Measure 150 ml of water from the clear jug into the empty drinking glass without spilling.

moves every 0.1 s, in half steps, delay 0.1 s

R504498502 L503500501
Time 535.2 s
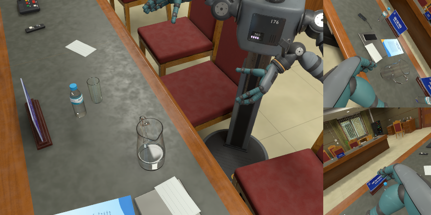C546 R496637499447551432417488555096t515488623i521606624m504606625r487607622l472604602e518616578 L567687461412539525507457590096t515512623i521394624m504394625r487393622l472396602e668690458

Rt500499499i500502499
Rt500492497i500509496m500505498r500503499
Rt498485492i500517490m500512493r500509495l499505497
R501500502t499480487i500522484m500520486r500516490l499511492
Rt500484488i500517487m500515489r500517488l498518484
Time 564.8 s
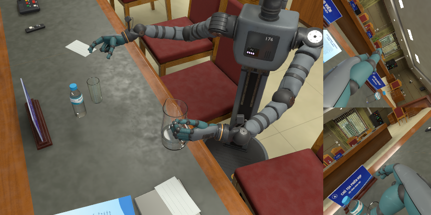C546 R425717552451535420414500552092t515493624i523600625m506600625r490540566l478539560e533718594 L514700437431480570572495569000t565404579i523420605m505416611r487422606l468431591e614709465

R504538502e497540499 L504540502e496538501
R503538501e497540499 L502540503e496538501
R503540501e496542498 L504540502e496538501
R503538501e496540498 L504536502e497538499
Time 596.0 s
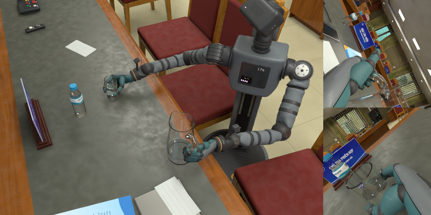C546 R432761534451534420414500552041t514512624i527566626m512568627r490543556l478542551e534756595 L517733431406474523525494597000t561403579i522439599m505441601r487442597l470444585e627761469

Rt501497500i500507499m500507499r500500502l500499501 Lm500485504r500488504
Rt501493500i499516499m498514499r500497503l500500503 Lm500493501l500498501
Rt501490500i498520499m497517499r500498506l501498505
Rt500487500i498519500m497517499r500499504l501499503
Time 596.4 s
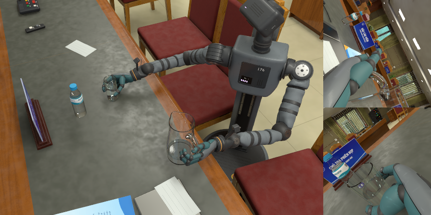C546 R432761534451534420414500552056t515507624i526578625m511578626r490541558l478541553e534756595 L517733431406474523525494597000t564404579i523420605m505416611r487422605l468431591e627761469

R503500501t500485500i498516500m497517499r500500503l501498504
Rt500490500i499511500r500501504
Rt500497500m498507500r500501505l501499503
Rt500502500r500500503l500500502
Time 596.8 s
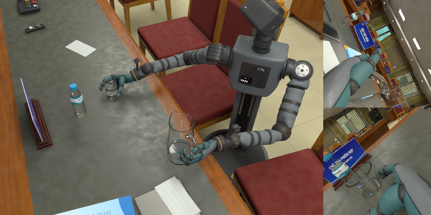C546 R432761534451534420414500552092t515491624i524598625m507597625r490541563l479539558e534756595 L517733431406474523525494597000t564404579i523420605m505416611r487422606l468431591e627761468

Rt500504500r500500503
Rr499499503
hold
R506494508 L502498496
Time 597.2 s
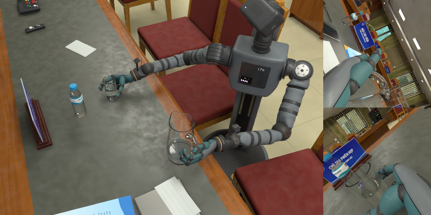C546 R432761534451534420415500552089t515495624i524599625m506599625r490540567l478539559e534756595 L517733431406474523525494597000t564404579i523420605m505416611r487422606l468431591e627761469

R510492515 L504498488
R517488525r500500499 L506498474
R521484531 L507498461
R527478540 L510498447
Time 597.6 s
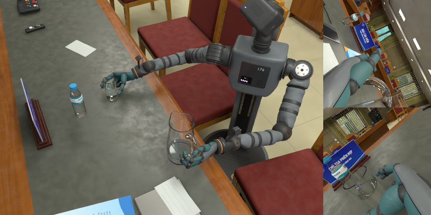C546 R435760538451534420415500552088t515495624i524599625m506599625r489540567l478539559e536755597 L517732427406474523525494597000t564404579i523420605m505416611r487422606l468431591e627759467

R530474547 L516496438
R531468549e537480526 L529492437
R530464547e536490517 L539486440
R528462544e532490515 L549480447
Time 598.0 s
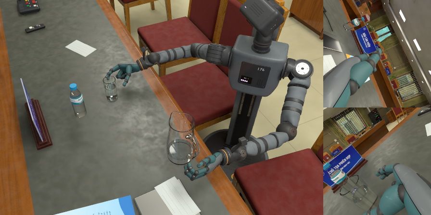C546 R441753548451534420415500552088t515495624i524599625m506599625r490540567l478539559e544750604 L521731413406474523525494597000t564404579i523420605m505416611r487422606l468431591e628752461

R526460542e528490513 L557478456
R525464536e526494509 L553478464
R521470531e521498505 L545482470
R515476526e514500503 L536484478
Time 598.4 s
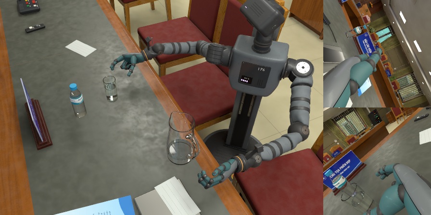C546 R447746557451534420415500552088t515495624i524599625m506599625r490540567l478539559e551748606 L532727404406474523525494597000t564404579i523420605m505416611r487422606l468431591e636745455

R512482518e508500502 L526488485
R507490510 L514494493
L506498498
hold
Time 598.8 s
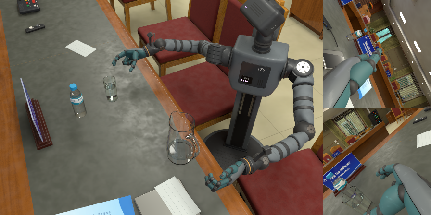C546 R448743560451534420415500552088t515495624i524599625m506599625r490540567l478539559e554747607 L537725400406474523525494597000t564404579i523420605m505416611r487422606l468431591e640742453

hold
hold
hold
L501498502
